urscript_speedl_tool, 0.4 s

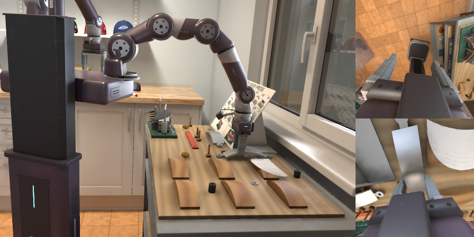R 266 408 1218, 0 100 0, 12 0 -99, 50. L -405 165 1621, 0 100 0, 95 0 -30, 94. Base. Camera 455, 1 24 97, 100 -6 0

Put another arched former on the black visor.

speedl(in_tool([0.000, -0.001, -0.060, 0.00, 0.00, 0.00]), a=5) # right
rq_move(148) # right
speedl(in_tool([0.000, 0.000, 0.000, 0.00, 0.00, 0.00]), a=5) # left
rq_move(0) # left
set_base([0.000, 0.000, 0.000])
